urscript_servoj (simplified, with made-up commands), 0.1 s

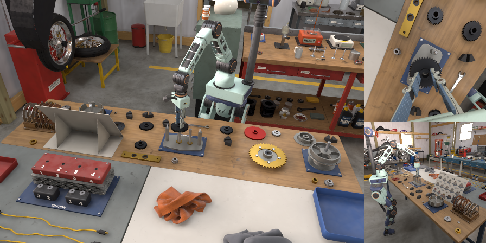R joints 10 33 6 92 -4 56 28, 557 -53 164, 0 0 -100, -50 -87 1, 32. Torso joints 375. Base. Camera 1726 580 1111, -72 -38 -58, -48 87 3
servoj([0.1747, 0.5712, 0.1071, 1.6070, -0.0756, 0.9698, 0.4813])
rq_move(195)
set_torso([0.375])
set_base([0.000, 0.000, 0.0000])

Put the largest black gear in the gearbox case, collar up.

servoj([0.1744, 0.5718, 0.1060, 1.6128, -0.0761, 0.9631, 0.4817])
rq_move(255)
